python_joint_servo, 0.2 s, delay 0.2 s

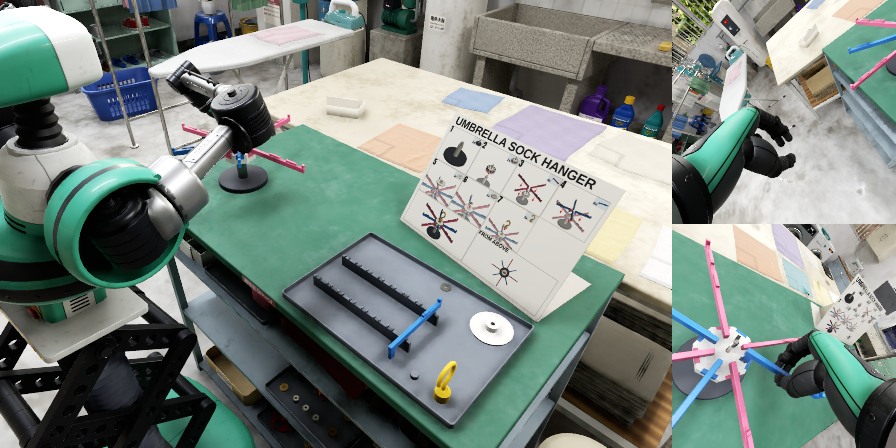R joints 112 -3 -98 77 75 -105 114, 502 74 1000, -6 -6 -100, 77 -64 -1, 3, tips 14 38 124, 23 56 125, 6 56 126, -10 43 56, -22 42 51. L joints 125 101 -82 95 92 -87 -6, 396 561 1132, 1 0 -100, -100 0 -1, 18, tips 15 -30 125, 24 -63 125, 6 -63 125, -10 -40 66, -21 -39 60. Torso joints 233. Base. Camera -176 -811 1578, 61 50 -61, 63 -77 0
right.servo_j([1.961, -0.058, -1.713, 1.347, 1.316, -1.840, 1.989])
right.gripper.move(0.003)
right.move_thumb(0.014, 0.038, 0.124)
right.move_index(0.023, 0.056, 0.125)
right.move_middle(0.006, 0.056, 0.126)
right.move_ring(-0.010, 0.043, 0.056)
right.move_little(-0.022, 0.042, 0.051)
left.servo_j([2.176, 1.761, -1.435, 1.661, 1.597, -1.523, -0.099])
left.gripper.move(0.018)
left.move_thumb(0.015, -0.030, 0.125)
left.move_index(0.024, -0.063, 0.125)
left.move_middle(0.006, -0.063, 0.125)
left.move_ring(-0.010, -0.040, 0.066)
left.move_little(-0.021, -0.039, 0.060)
torso.move(0.233)
base.move(0.000, 0.000, 0.000)

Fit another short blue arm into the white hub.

right.servo_j([1.954, -0.060, -1.727, 1.361, 1.297, -1.831, 2.001])
right.gripper.move(0.000)
right.move_thumb(0.015, 0.053, 0.118)
right.move_index(0.022, 0.048, 0.122)
right.move_middle(0.006, 0.047, 0.122)
left.move_little(-0.021, -0.039, 0.059)
